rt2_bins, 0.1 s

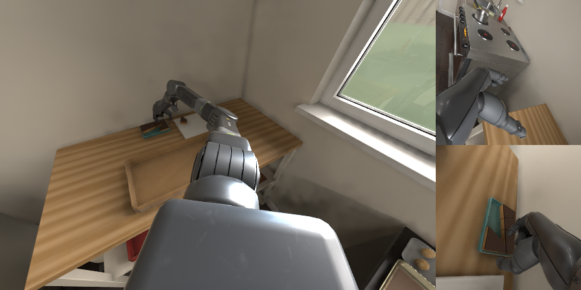R 400 -719 65, 8 -25 -97, 94 33 0, 32, tips 15 14 124, 15 79 125, 7 43 74, -10 40 65, -21 39 59. L 441 32 301, 46 -81 -36, -84 -53 12, 96, tips 15 12 123, 21 -106 124, 4 -106 125, -13 -107 122, -28 -104 102. Base. Head -82 45. Camera 14 -83 558, 8 -70 -71, -99 -14 3

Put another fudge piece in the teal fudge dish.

0 126 126 130 132 130 115 169 128 128 128 128 128 128 128 128 128 128 128 128 128 128 129 128 128 128 128 128 128 0 128 128 128 128 128 128 128 128 128 128 128 128 128 128 128 128 128 128 128 128
